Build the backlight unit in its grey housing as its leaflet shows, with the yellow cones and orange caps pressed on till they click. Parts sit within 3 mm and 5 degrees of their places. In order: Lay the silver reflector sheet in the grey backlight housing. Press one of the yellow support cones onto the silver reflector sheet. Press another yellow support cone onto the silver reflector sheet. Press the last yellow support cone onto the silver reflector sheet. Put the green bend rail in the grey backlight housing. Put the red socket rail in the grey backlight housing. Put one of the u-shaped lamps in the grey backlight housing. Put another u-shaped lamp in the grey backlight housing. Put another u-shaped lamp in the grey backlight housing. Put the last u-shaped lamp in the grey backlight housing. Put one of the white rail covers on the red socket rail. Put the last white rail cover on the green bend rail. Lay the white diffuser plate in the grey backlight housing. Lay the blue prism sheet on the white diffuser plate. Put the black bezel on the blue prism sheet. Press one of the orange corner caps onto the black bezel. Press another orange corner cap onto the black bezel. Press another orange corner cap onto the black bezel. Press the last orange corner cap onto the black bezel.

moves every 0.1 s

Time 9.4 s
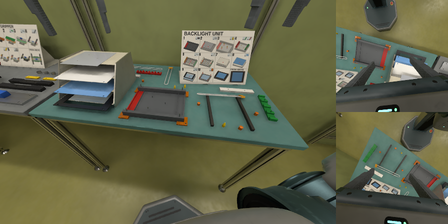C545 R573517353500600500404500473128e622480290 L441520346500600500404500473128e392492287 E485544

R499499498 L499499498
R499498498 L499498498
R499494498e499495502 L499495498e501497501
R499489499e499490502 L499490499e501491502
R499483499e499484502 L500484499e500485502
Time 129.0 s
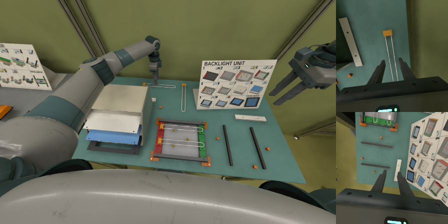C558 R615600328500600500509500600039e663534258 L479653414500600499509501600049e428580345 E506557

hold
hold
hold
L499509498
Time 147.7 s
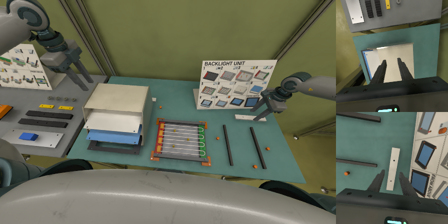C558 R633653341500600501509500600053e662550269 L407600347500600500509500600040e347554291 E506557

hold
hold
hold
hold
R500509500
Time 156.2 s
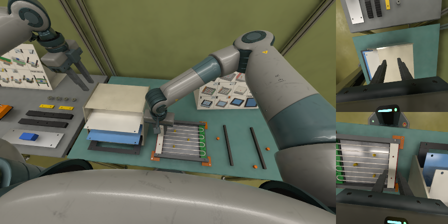C558 R492648313499600498402499519038e569554339 L407600347500600500509500600040e348554292 E506557

R513490563494531505500
R513496567493533506500e539506494
R513498568493533506500
R513499568494533506500
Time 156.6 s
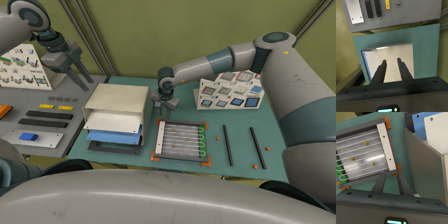C558 R495646334492599492415497552038e582554337 L407600347500600500509500600040e347554291 E506557

R513499568494533506500
R514499569494534505500
R512499569494534506504
R505499567495536506500
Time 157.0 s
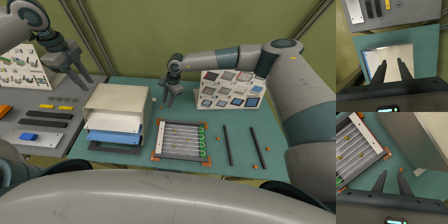C558 R499646357482598489440498580042e589558335 L407600347500600500509500600040e347554291 E506557

R492499560495537507500
R473498547496538508500
R454499533498538508500e470509506
R439500518499536508500e463505507
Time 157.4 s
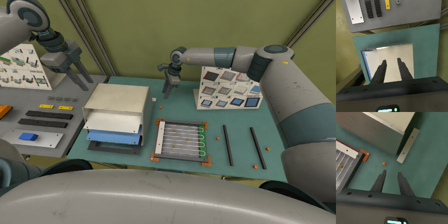C558 R493646374470595493479500598042e584563336 L407600347500600500509500600040e347554291 E506557

R439505509500531507503
R454517503501522506500
R473524500501512504494
R489520498501505502500
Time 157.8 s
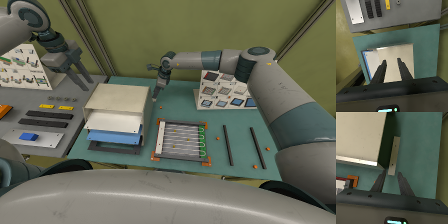C558 R478649377464593501506501600042e576565337 L407600347500600500509500600040e348554291 E506557

hold
R498503499
hold
hold
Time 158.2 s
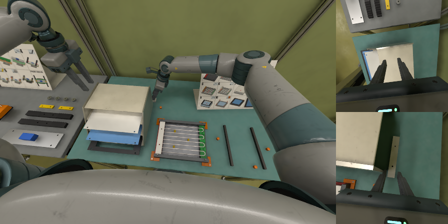C558 R476653377463593503509500600039e574568337 L407600347500600500509500600040e347554291 E506557

hold
hold
hold
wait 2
R502498498
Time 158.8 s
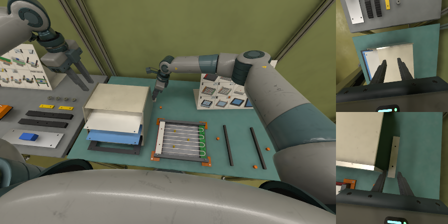C558 R476653377463593503509500600039e574568337 L407600347500600500509500600040e347554291 E506557

hold
R503499499
R502499499
hold
hold
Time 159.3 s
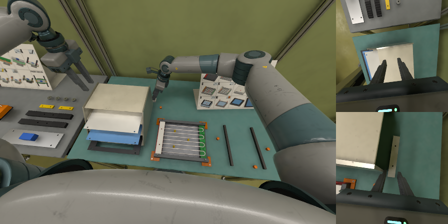C558 R476653377463593503509500600039e575568337 L407600347500600500509500600040e347554291 E506557

R500509499
R500518499
R500525498
R500524499
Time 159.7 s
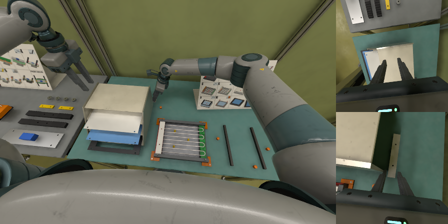C558 R476658377463593503509500600039e574571337 L407600347500600500509500600040e347554291 E506557

R500516499
hold
hold
hold
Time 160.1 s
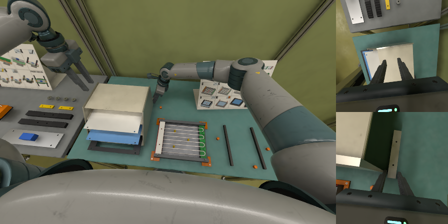C558 R476662377463593503509500600039e573574336 L407600347500600500509500600040e347554291 E506557

R501499499501500500484
hold
hold
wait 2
R501499499500500501492
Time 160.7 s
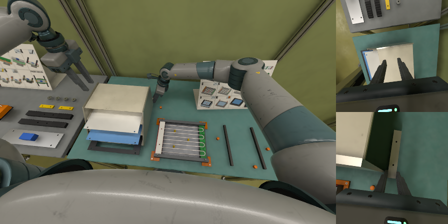C558 R476662377463593504509500600030e573573336 L407600347500600500509500600040e347554291 E506557

hold
hold
R501499499500500500500
hold
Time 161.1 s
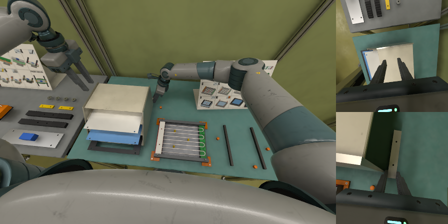C558 R476662377462593503509500600030e573574336 L407600347500600500509500600040e347554291 E506557

hold
R501483499
R502465499
R504444499
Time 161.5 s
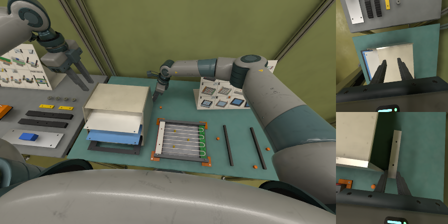C558 R476656377463593504509500600030e574571337 L407600347500600500509500600040e347554291 E506557

R507434497
R515430497
R524430498e526457498
R535435497
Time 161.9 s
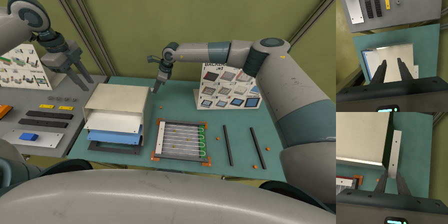C558 R480637377463593504509499600030e580558337 L407600347500600500509500600040e347554291 E506557

R544439496
R551445492500496500500
R554450486500491500500
R556455477500483499500
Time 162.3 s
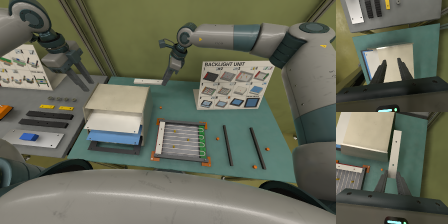C558 R497617374463593502504499600030e595547333 L407601347500600500509500600040e347554291 E506557

R555460468500476499500
R553465459500469498500
R551471453500463498500
R549475449501460498500
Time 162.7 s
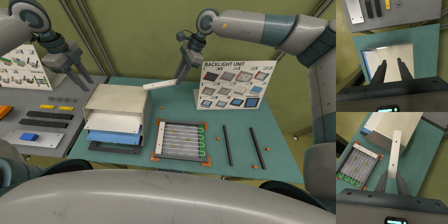C558 R511607364465593493475498597030e610543327 L407601347500600500509500600040e347554291 E506557

R548477448501458498500e530493482
R547478447501458498500
R547480448500458498500
R547485448500458498500
